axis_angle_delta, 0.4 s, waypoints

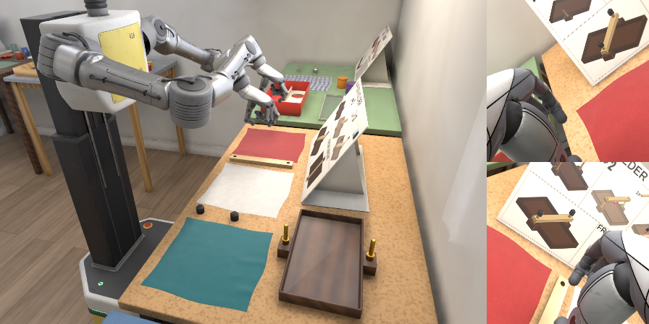R 556 88 135, 0 0 -100, 100 0 0, 26, tips 15 20 122, 17 79 124, 7 47 80, -11 43 72. L 544 322 137, 0 0 -100, -100 0 0, 27, tips 15 -20 122, 17 -79 123, 6 -47 81, -11 -43 72. Base. Camera 829 -981 627, -26 82 -50, 96 29 -3

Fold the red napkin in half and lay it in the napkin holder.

right position: -1.2 3.3 -2.1; rotation: 0.93 -0.31 0.18 0.2; gripper: 2.5; thumb: 0.0 0.1 0.0; index: 0.0 0.0 0.0; middle: 0.0 -0.1 0.0; ring: 0.0 0.0 0.0
left position: -0.2 -1.0 -2.2; rotation: -0.29 -0.22 -0.93 0.1; gripper: 2.4; thumb: 0.0 -0.3 -0.1; index: 0.0 0.3 0.0; middle: 0.0 -0.1 0.0; ring: 0.0 0.0 -0.1
base: 0.0 0.0 0.0
